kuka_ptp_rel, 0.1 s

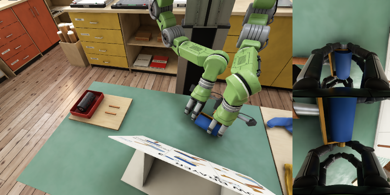R joints -38 -34 74 59 10 -109 99, 450 -45 28, 38 -24 -90, 79 -42 44, 15, tips 19 -15 146, 18 16 146, -18 6 142, -18 -6 142. L joints -17 -10 78 27 140 118 -55, 510 65 34, 0 0 -100, 84 -54 0, 15, tips 19 22 146, 18 -9 146, -18 -39 146, -18 36 146. Torso joints 678. Base. Camera 884 -123 603, -65 -20 -73, -21 97 -8

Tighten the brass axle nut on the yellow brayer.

R: PTP_REL {A1 5.85, A2 6.61, A3 1.12, A4 -9.38, A5 12.91, A6 -6.28, A7 -0.76}
R: GRIP(0.6)
L: GRIP(0.3)
